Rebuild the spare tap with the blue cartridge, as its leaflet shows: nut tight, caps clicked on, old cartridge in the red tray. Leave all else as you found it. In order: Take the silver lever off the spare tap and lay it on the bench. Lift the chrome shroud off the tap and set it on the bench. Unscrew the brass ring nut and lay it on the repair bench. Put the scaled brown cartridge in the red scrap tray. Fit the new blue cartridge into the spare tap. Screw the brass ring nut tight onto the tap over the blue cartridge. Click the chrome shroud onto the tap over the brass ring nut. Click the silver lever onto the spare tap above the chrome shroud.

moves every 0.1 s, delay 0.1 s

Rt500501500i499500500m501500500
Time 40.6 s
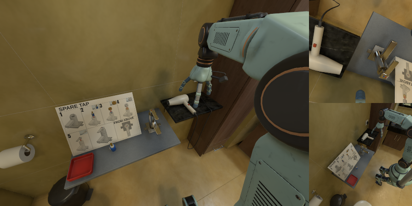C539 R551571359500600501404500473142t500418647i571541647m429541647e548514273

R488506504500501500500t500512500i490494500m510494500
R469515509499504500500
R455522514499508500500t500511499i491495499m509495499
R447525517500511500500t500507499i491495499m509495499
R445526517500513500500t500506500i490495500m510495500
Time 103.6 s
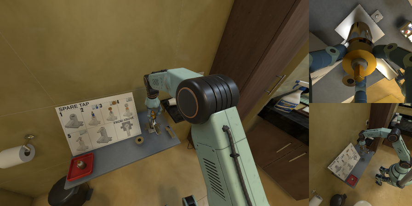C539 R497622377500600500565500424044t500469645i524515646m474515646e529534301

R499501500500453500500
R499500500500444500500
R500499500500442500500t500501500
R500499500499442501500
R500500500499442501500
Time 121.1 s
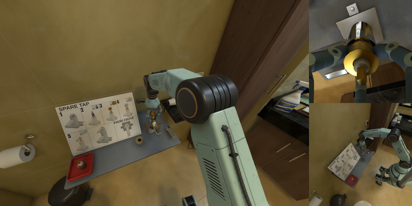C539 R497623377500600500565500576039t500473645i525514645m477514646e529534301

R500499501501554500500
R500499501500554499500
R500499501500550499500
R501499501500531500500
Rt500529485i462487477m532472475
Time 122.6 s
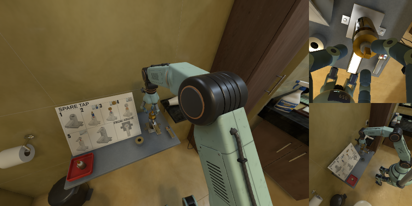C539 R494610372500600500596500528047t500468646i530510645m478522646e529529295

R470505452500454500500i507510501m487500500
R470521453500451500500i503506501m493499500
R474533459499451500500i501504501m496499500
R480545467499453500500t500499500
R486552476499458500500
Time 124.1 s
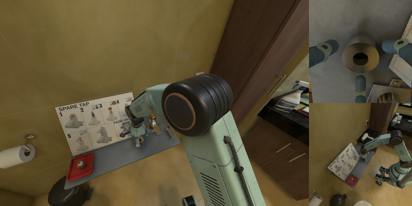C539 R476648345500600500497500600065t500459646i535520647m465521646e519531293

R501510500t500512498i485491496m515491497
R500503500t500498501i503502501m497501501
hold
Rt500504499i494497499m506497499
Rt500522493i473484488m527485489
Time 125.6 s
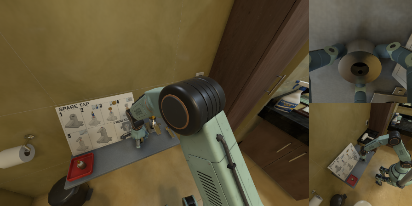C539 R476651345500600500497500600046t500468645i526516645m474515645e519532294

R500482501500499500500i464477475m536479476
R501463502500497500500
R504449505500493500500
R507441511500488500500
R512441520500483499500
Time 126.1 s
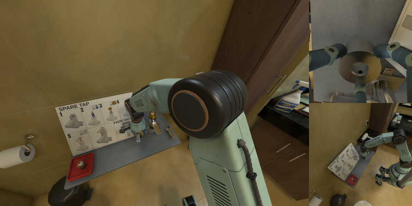C539 R478630347499600501486499599046t500468645i526516645m474515645e525525287

R517446528499480499500
R522454537499478500500
R527464544500477500500
R530479547500478500500
R529491547500480500500
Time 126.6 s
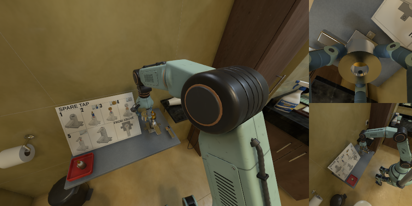C538 R491608367500600500448500585046t500468645i526516645m474515645e529527292

R521505534500485500500
R512515519501488499500
R505520508501493499500
R501519502
R500512500
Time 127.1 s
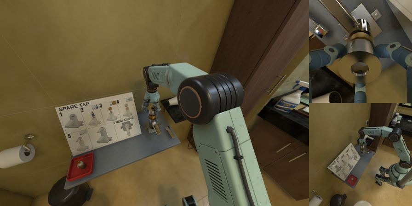C539 R497615378500600500433500575046t500468645i526516645m474515645e529533300

hold
hold
hold
R500501500
R500502500
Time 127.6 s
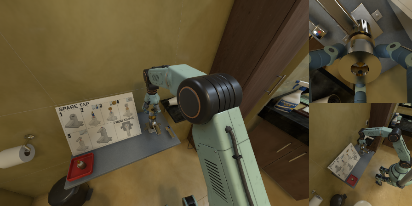C539 R497616377500600500434500575046t500468645i526516645m474515645e529533300

R500504500i464476475
R500507500
R500508500
R500507500
R500504500
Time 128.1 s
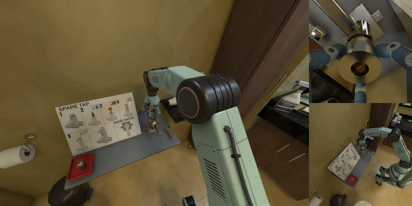C539 R497619377500600500434500575046t500468645i526516645m474515645e529533300

hold
hold
R500505500
R500510500
R500512500
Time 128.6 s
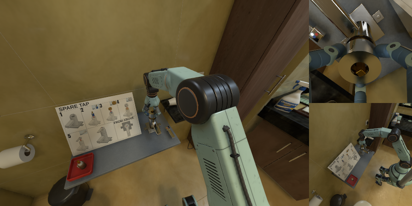C539 R497621377500600500434500575046t500468645i526516645m474515645e529534301

R500512500
R500511500
R500512500
R500516500
R500518499t500531485i462477474m537478475
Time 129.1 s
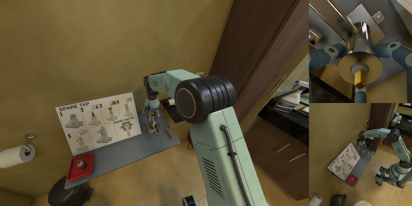C538 R497625378500600501434499575045t500468645i526516645m474515645e528535303

R500518499t500532484i461477473m538478474
Rt500534483i460476471m539477472
Ri459476471
hold
R500516500
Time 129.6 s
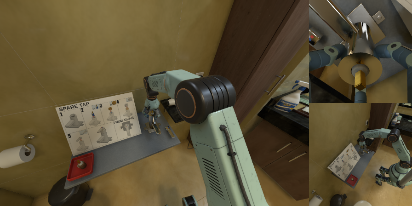C538 R497625378500600501434499575045t500469644i526516644m474515644e528535303

R500510500
R500504500
R500500500
R500498499500500500500
R500497499
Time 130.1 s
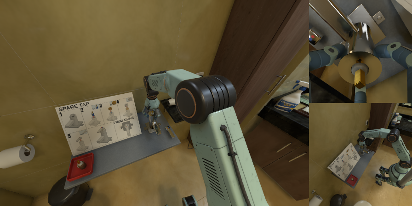C539 R497624377500600500433500575045t500468645i526516645m474515645e529535301

hold
hold
R500499500t500518493i477486489m523487489
R500500500t500501500i499500500m501500500
Rt500498500i501501500m498501500
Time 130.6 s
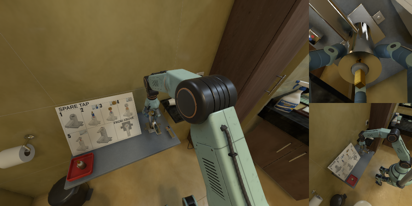C539 R497624378500600500433500575047t500467645i526517645m473516645e529535302

R500498499t500496500i503502500m497502500
R500484500500498500500t500492500i508504500m493504500
R503470499500495500500t500499501i500498501m500499501
R516471495500489500500t500510499i488491497m512492497
R532482491499482500500t500525493i471482488m529483488
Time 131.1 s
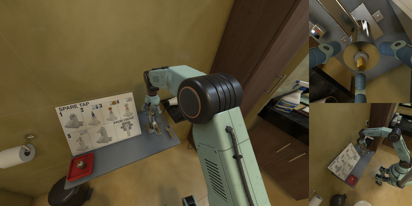C539 R500615377500600501427499568052t500465646i529517646m471516645e531531298

R545503488499476500500t500502500i496498499m504498500
R550524486500472500500t500492503i511506504m490506504
R543543487500472500500
R532553490500474499500t500494502i511506503
R519554494500479499500
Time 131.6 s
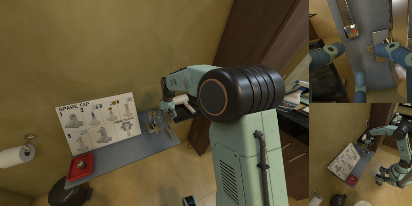C538 R522630370500600500404500526051t500465647i529516647m472516646e539527296

R509545497500486500500
R503527499500493500500m499501500
hold
hold
hold
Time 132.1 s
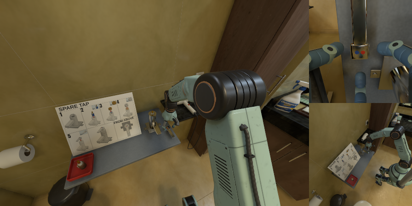C539 R525642369500600500401500513054t500465647i530517646m470517647e539530300

R501511500500499500500
R501522499t500503500i497499500m503498500
R500523499t500504499i496498499m505497499
R500517500t500503500i497499500m503498500
R500509500t500504499i496498499m505497499
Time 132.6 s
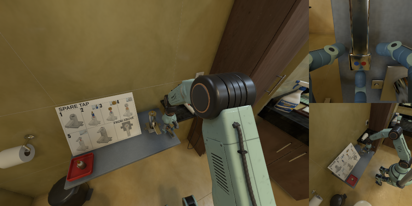C539 R525651369500600500401500512047t500468646i528516646m473516646e538534303

Rt500499500i501500500m500500501
Rt500499500i500500501m499501500
Rt500503501i496498501m504498501
Rt500510501i492495501m504497500
Rt500507500i496497500
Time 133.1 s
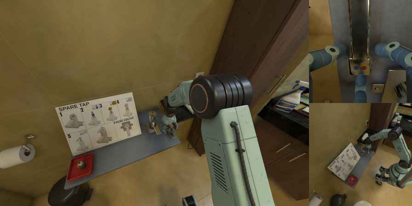C539 R525652369500600500401500512039t500472647i524514647m476514647e538534304

Rt500503500i495497500m505497500
Rt500503498i496497497m505497498
Rt500507497i491494496m509495496
Rt500509496i489493495m510495495
Rt500508497i490494496m508496496
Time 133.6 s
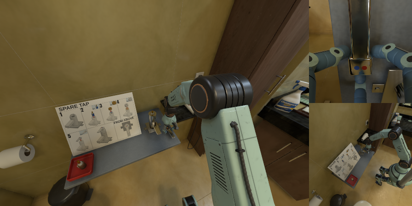C539 R525652369500600500401500512033t500475646i522513646m480512646e538534304

hold
Rm507496497
hold
hold
R500483500
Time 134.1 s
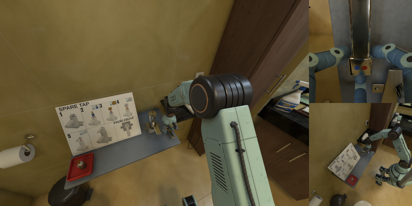C539 R525652369500600500401500512033t500475646i522513646m480512646e538534304

R498466501
R494453502
R488447503i490493495m508496497
R481445506t500509497i489492495m509495497
R474447508500501500500t500510496i487491494m511494496
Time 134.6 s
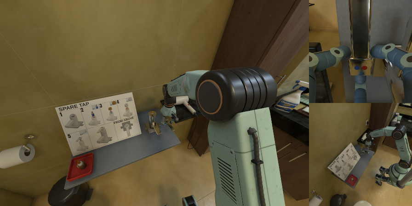C539 R520627371500600500401500513033t500475646i522513646m480512646e538527295

R467454509m512494495
R462459510i487491494
R463470510m511494495
R468482509500501500500
R478495506
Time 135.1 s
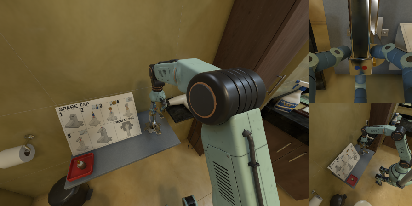C539 R501607376500600500401500514032t500475646i522512646m480512646e532529296

R486503504
R494505502
R498502500
hold
hold
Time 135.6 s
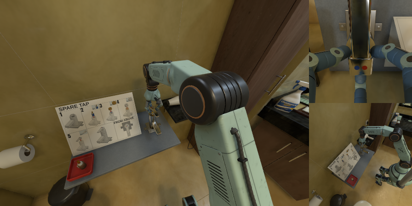C539 R497609377500600500401500514032t500475646i522512646m480512646e530531298

R500501501500502500500
R501502501500504500500
R501504501i487490493
R500507500
R500509500
